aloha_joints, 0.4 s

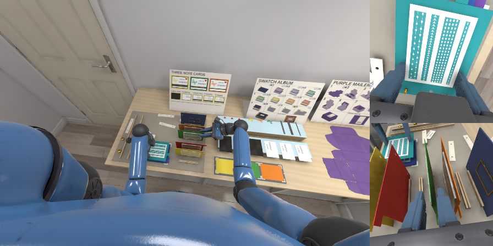R joints -3 14 80 55 -92 89, 512 -14 120, -4 82 -57, 100 7 4, 22. L joints 14 -8 110 0 -102 -100, 376 290 56, 0 0 -100, -100 -7 0, 87. Torso joints 748. Base. Head 11 57. Camera 99 14 860, 53 11 -84, 20 -98 0
[0.244, -0.138, 1.924, -0.005, -1.788, -1.743, 0.92, -0.044, 0.236, 1.389, 0.962, -1.602, 1.560, 0.24, 0.748, 0.000, 0.000, 0.000, 0.199, 0.999]

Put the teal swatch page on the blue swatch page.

[0.243, -0.142, 1.860, -0.005, -1.718, -1.742, 0.74, -0.075, 0.237, 1.357, 0.960, -1.556, 1.554, 0.24, 0.748, 0.000, 0.000, 0.000, 0.198, 0.999]
